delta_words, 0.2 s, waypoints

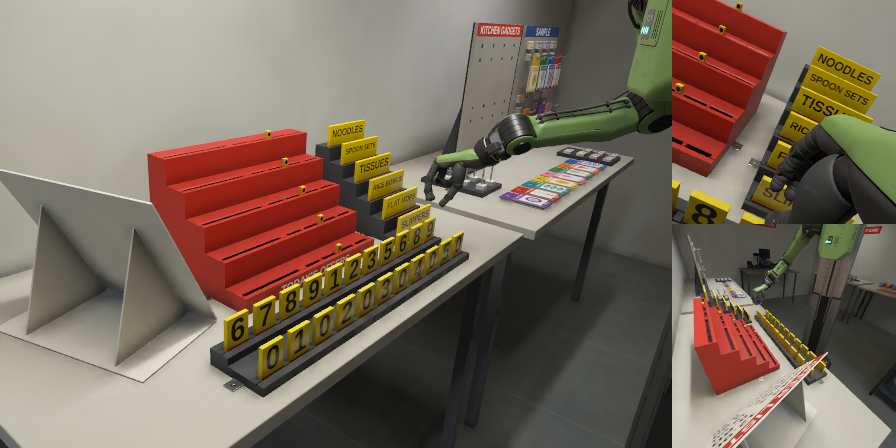R 259 390 1199, -26 96 -4, -74 -17 65, 18, tips 15 30 125, 23 63 126, 6 63 126, -10 40 66. Base. Camera 526, 2 36 93, 100 -7 0

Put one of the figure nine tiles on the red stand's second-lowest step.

R left 6 down 3 away 1 tipright 1 open 1t500500500i500500500m500500500r500500500 B509500507
